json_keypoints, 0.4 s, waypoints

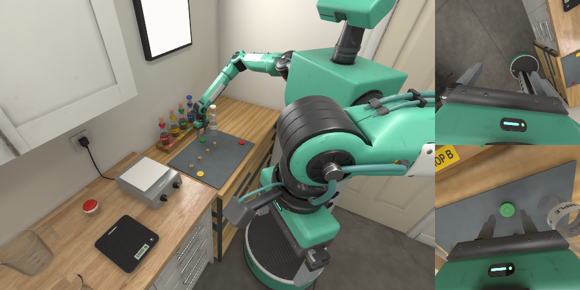R 442 -566 63, 0 0 -100, -84 -54 0, 56. L 542 449 589, 0 0 -100, 0 -100 0, 110. Base. Camera 689 583 932, -23 -74 -64, -95 30 -1
{"right": {"points": [441.9, -566.4, 182.6, 473.6, -545.5, 62.6, 410.0, -586.3, 62.5]}, "left": {"points": [542.0, 449.5, 708.8, 541.8, 384.5, 588.8, 541.8, 514.5, 588.8]}, "base": [0.0, 0.0, 0.000]}

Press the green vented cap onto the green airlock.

{"right": {"points": [442.1, -565.9, 179.5, 473.6, -544.9, 59.6, 409.9, -585.7, 59.5]}, "left": {"points": [541.8, 449.2, 708.9, 541.5, 384.3, 588.9, 541.5, 514.3, 589.0]}}
